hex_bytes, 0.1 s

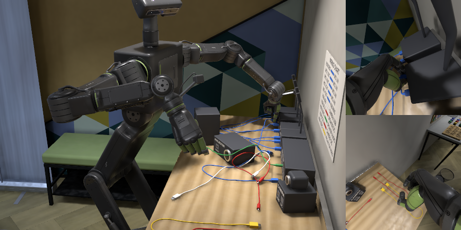R 93 504 1069, 47 84 28, 19 22 -96, 8, tips 18 31 106, 18 64 108, 6 44 74, -10 40 66, -21 39 60. L 527 746 1937, 9 100 -1, -3 -1 -100, 8, tips 8 -32 123, 24 -52 125, 6 -57 126, -10 -43 56, -22 -42 51. Base. Camera 794, 0 35 94, 100 0 0

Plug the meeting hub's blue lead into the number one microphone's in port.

800800800800800800EB48008008008008008008008008008008008008008008008017F47FB82D801801FFF800800800800800800800800800800800800800800800800800800
